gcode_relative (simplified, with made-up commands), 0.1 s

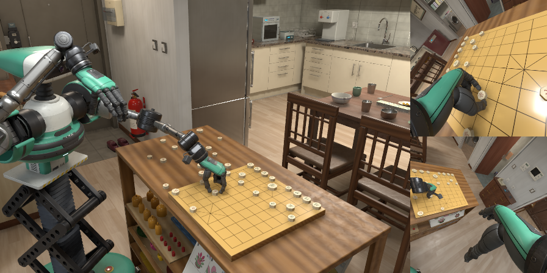R 467 -171 427, 0 0 -100, 100 0 0, 96, tips 15 -12 123, 21 106 124, 4 106 125, -13 107 122, -28 104 102. L 694 116 43, 1 0 -100, -98 -19 -1, 17, tips 15 -24 124, 16 -67 125, 7 -45 63, -10 -43 56, -22 -41 51. Base. Camera 1076 -924 751, -35 85 -40, 93 37 -2

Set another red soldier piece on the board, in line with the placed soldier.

T2 G91 G1 X-5.9 Y3.6 Z6.6 A0.0 B0.0 C-1.5 S29.4
T2 M100 (thumb) -0.1 -2.2 0.0
T2 M100 (index) 0.0 1.6 0.1
T2 M100 (ring) 0.0 1.3 4.3
T2 M100 (little) 0.9 1.2 4.2
